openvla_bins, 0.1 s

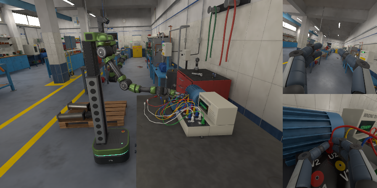R 394 17 1316, 88 25 -41, -45 12 -88, 5, tips 0 -9 144, 12 13 147, -12 12 147. L -289 -644 2322, -25 -69 68, 97 -21 15, 40, tips 0 29 146, 12 -28 147, -12 -28 146. Base. Camera 1531, -3 -94 -35

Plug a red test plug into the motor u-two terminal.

128 128 128 128 128 128 0 128 128 128 128 128 128 128 128 128 128 128 128 128 128 128 81 128 128 128 128 128 128 128 128 128 128 128 128
